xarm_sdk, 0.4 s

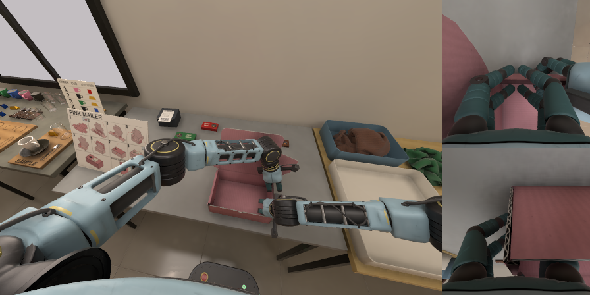R 402 -138 828, 40 0 -92, -1 100 0, 7, tips 19 -13 129, 19 10 128, -19 8 126, -19 -13 129. L 468 -146 902, -1 -34 -94, -100 -1 1, 5, tips 19 11 131, 19 -10 131, -19 -10 130, -19 10 130. Base. Camera 127 15 1484, 65 12 -75, 19 -98 0
right.set_servo_cartesian([401.6, -138.1, 828.4, -179.7, 23.5, -179.6])
right.set_gripper_position(53)
right.move_thumb(18.6, -13.3, 129.1)
right.move_index(18.6, 9.8, 127.6)
right.move_middle(-18.6, 8.0, 125.7)
right.move_ring(-18.6, -13.2, 129.1)
left.set_servo_cartesian([467.8, -145.9, 902.4, 179.3, -20.2, -89.1])
left.set_gripper_position(34)
left.move_thumb(18.8, 10.5, 130.9)
left.move_index(18.6, -10.2, 131.1)
left.move_middle(-18.6, -9.7, 129.8)
left.move_ring(-18.6, 9.5, 129.9)
base.move(0.0, 0.0, 0.0)

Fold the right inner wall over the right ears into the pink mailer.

right.set_servo_cartesian([402.5, -137.8, 828.3, -179.9, 23.3, -179.6])
right.set_gripper_position(27)
right.move_thumb(18.6, -11.1, 128.3)
right.move_index(18.6, 7.9, 126.8)
right.move_middle(-18.6, -0.9, 120.8)
right.move_ring(-18.6, -4.9, 124.8)
left.set_servo_cartesian([468.0, -146.0, 886.3, 179.2, -20.0, -89.4])
left.set_gripper_position(35)
left.move_thumb(18.8, 10.4, 131.6)
left.move_index(18.6, -11.4, 131.3)
left.move_middle(-18.6, -10.7, 131.4)
left.move_ring(-18.6, 10.5, 132.1)
base.move(0.1, 0.0, 0.0)
